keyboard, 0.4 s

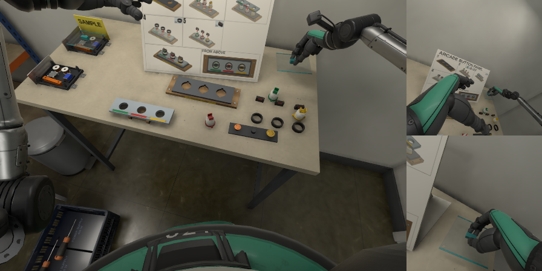R 329 455 577, -26 96 6, 18 -1 98, 7, tips 15 36 125, 24 58 126, 6 59 125, -10 42 56, -22 42 51. L -108 186 400, 93 36 -7, -5 -7 -100, 96, tips 15 12 123, 21 -106 124, 4 -106 125, -13 -107 122, -28 -104 102. Base. Camera 523, 1 86 51, 100 -1 0

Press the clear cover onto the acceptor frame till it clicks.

R> a27 r22 s78 i1 j7 x7
